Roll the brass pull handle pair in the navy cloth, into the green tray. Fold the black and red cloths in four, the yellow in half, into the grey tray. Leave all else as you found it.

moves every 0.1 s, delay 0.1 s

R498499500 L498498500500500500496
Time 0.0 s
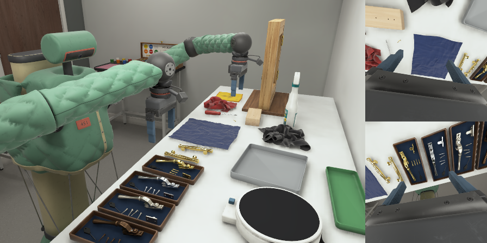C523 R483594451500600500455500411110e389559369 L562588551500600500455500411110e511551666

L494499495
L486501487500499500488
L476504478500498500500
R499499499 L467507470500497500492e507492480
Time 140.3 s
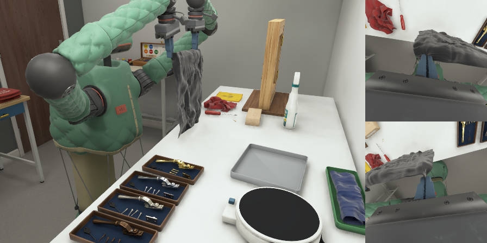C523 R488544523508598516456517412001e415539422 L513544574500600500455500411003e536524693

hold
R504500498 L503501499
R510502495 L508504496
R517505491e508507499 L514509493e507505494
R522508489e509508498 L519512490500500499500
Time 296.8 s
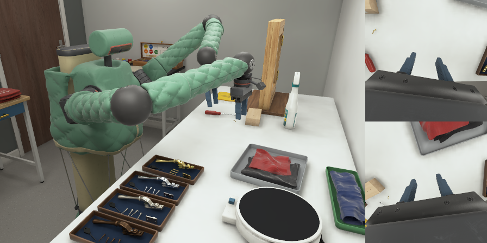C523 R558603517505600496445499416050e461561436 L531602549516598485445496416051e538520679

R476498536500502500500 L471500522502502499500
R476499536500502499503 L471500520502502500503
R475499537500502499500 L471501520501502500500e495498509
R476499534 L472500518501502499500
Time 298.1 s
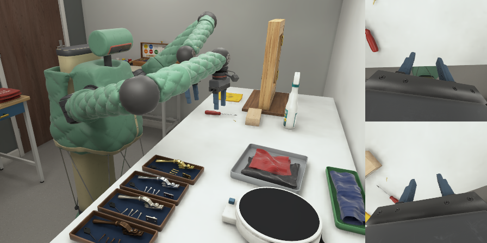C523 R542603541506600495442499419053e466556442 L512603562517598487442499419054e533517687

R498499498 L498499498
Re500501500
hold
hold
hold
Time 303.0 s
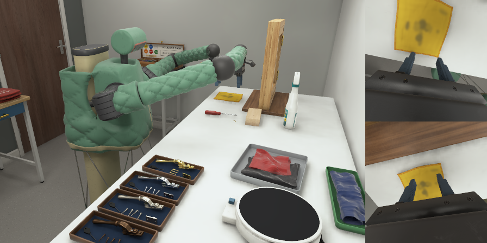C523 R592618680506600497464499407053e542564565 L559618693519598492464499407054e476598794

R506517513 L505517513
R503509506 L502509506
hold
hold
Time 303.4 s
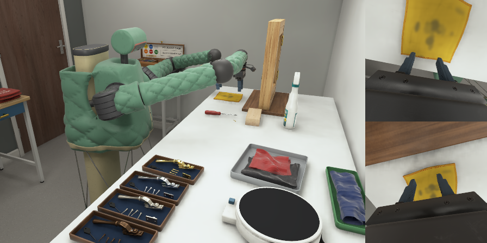C523 R595625685506600497464499407053e542567569 L562625698519598492464500407054e473602795

hold
hold
hold
hold
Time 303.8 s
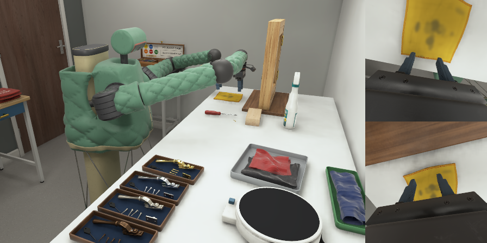C523 R594625685507600497464499407053e542567569 L562625698519598492464500407054e473602795

R498498499501500500500 L500498499
hold
L499498499
hold
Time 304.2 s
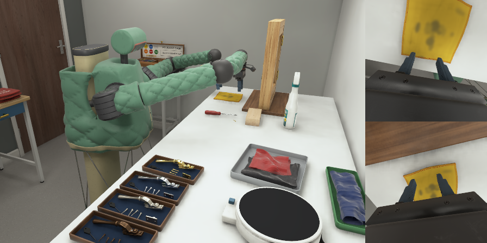C523 R594625685506600498464500407053e543567568 L562625698519598492464500407054e473601795

hold
R499502499 L499502498
R499506498 L499506498
R499511497 L499510497
R499514496 L499513496
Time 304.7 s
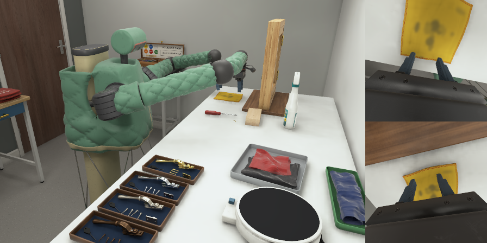C523 R594627685506600498464500407053e543569568 L562627698519598492464500407054e473602795

R498516496 L499515496
R498515496 L499515496
R498512497 L499512497
R499508498 L499508497
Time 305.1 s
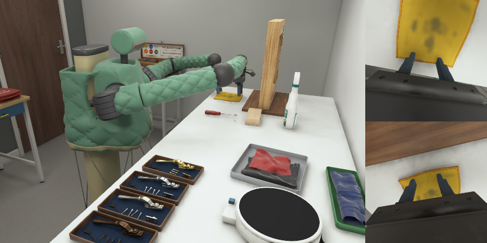C523 R594634684506600498464500407053e544572567 L562634696519598492464500407054e472603795

R499503499 L499503498
R499500499
hold
hold
R499498499500499500500
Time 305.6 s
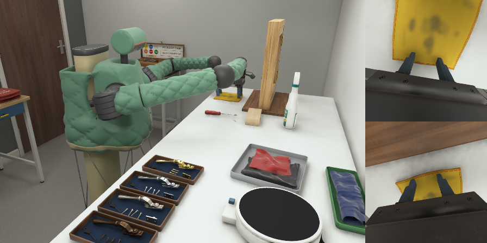C523 R594636683506600498464500407053e544573566 L562635696519598492464500407054e472603795

R499499499 L499500499
R499501499 L499501499
R498502499 L499502499
R498502499 L499501500
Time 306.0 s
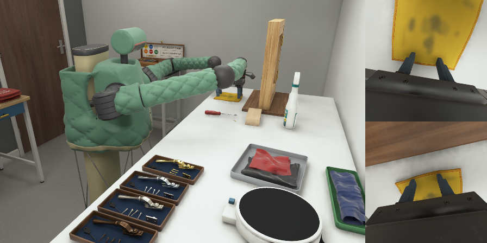C523 R594636683506600498465500407053e544573566 L562636696519598492464500407054e472603795

R499502499 L499501500
R499502500500500500496 L499501499500500500495
R499502500 L499501499
R499502499 L499501499
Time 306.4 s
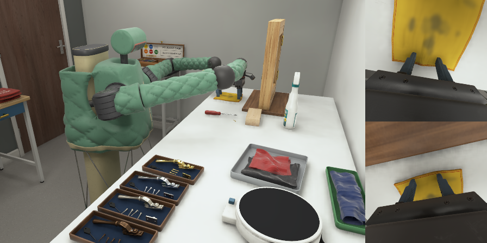C523 R594637684506600498465500407049e544574567 L562637696519598492464500407049e472603795

R499502499
R499502499500500500496 L499501500500500500496
hold
R499502499500500500495 L499501499500500500495
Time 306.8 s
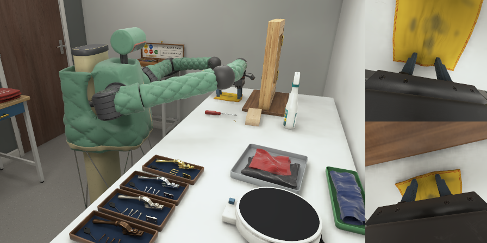C523 R594637683506600498465500407041e545574567 L562637696520598492464500407041e472603795

hold
R499502499500500500496 L499501499500500500496
hold
R499502499500500499495 L499501499500500500496
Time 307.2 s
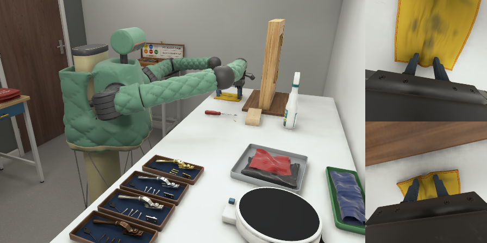C523 R594637683506600498465500407037e545574567 L562637696520598492464500407037e472603795

hold
R499502499499500500496 L499501499500500500495
hold
R499502499500500500495 L499501500500500500496
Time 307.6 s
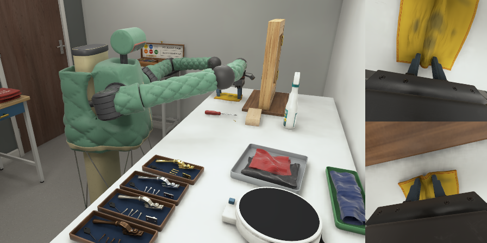C523 R594637684507600497464500407029e544574567 L562637696520598493464500407029e472603795

hold
R499502499500500500496 L499501499500500500495
hold
R499501499500500500490 L499501499500500500490
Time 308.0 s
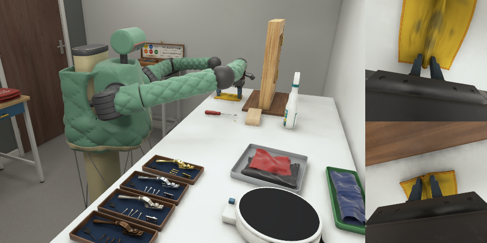C523 R594637684507600497465500407013e544574567 L562637696520598493464500407012e472603795

R499502499500500500490 L499501499500500500490
R499502499500500500494 L498500499500500500494
R499502499500500500494 L498501499500500500494
hold
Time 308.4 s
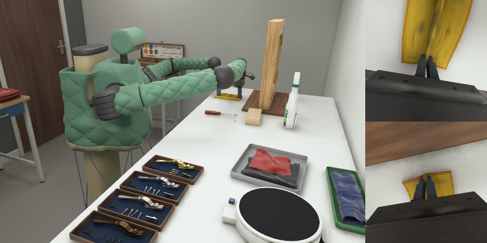C523 R594637683506600498464500407006e545574567 L562637696520598492464500407005e472603795

hold
R499501499
L499501500500500500490
R499502499
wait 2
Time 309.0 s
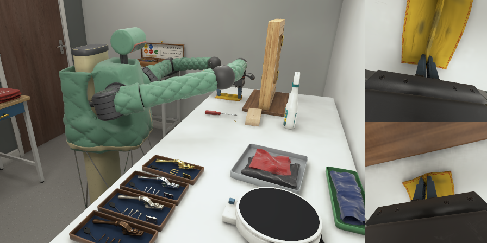C523 R594637683506600498464500407006e545574567 L562637696520598492464500407005e472603795

hold
hold
hold
hold
hold
hold
hold
hold
R499503499
R499502499
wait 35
R499499499 L499499499501500501500
R499495499499501500500 L499497499
R499490499499501499490 L499492499
R498485499 L498486499
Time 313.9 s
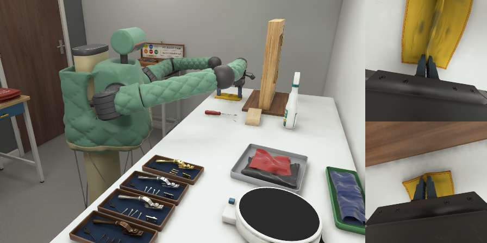C523 R594636684506600497464499407005e544573567 L562636696519598493464500407005e473602795

R498482499 L498482499
R498481498 L498482499
R499482498 L498483499
R499483499 L499483499
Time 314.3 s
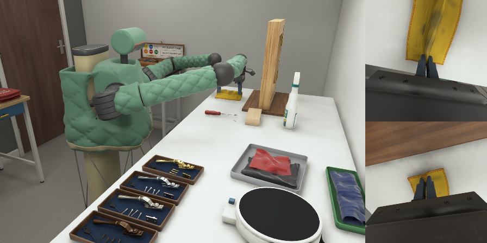C523 R594628683507600497464500407004e543569567 L562629696519598493464500407005e474601794

R499483499 L499482499
R498483499 L498482498
R498483498 L498482498
R498484498 L498483498
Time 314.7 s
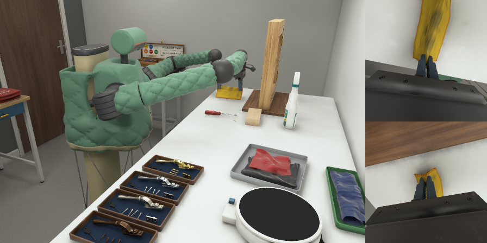C523 R594622683507600497464500407004e543566567 L562622695519598493464500407005e475599794

R498484496 L498483497
R497484495 L497484495
R497484493 L497484494
R496485493 L496485492
